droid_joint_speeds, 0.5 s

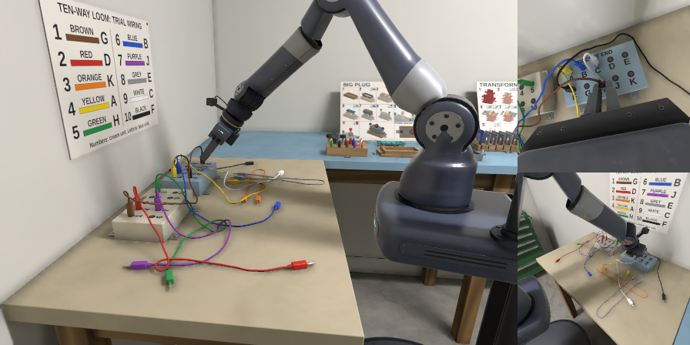R joints 10 47 82 44 21 -61, 672 -54 90, 59 15 -79, 23 -97 -1, 11. Torso joints 534. Base. Camera 193 771 349, 33 -89 -32, -94 -35 -1

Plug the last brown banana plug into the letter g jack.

[-0.13, -0.04, 0.05, -0.09, -0.08, 0.18, 1.00, 0.000, 0.000, 0.000, 0.000]
